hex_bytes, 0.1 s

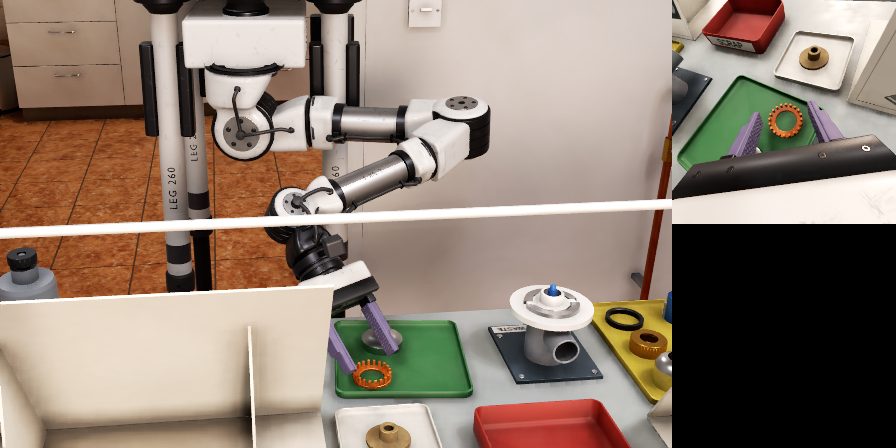R 45 624 954, 48 63 -60, -78 0 -63, 63. Camera 663, 0 41 91, 100 0 0

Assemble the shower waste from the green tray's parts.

7D37FE8278008008006CD
